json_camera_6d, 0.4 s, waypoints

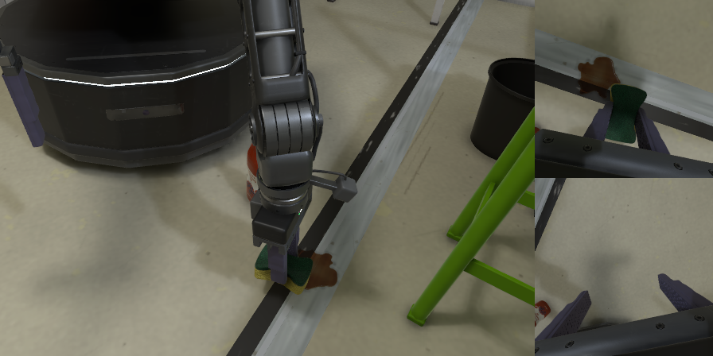R -342 -47 482, -5 73 68, -97 13 -21, 110. L 27 136 640, 3 75 66, -39 61 -69, 37. Camera 603, 5 -74 -68
{"right": {"position": [-0.342, -0.047, 0.482], "rotation": [0.237, 0.667, -0.706, -0.970, 0.126, -0.207], "gripper": 0.110}, "left": {"position": [0.027, 0.136, 0.640], "rotation": [0.919, 0.236, -0.316, -0.393, 0.613, -0.686], "gripper": 0.037}}

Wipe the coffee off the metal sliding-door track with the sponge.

{"right": {"position": [-0.342, -0.047, 0.482], "rotation": [0.237, 0.667, -0.706, -0.970, 0.126, -0.207], "gripper": 0.110}, "left": {"position": [0.066, 0.169, 0.649], "rotation": [0.929, 0.216, -0.301, -0.369, 0.616, -0.696], "gripper": 0.035}}
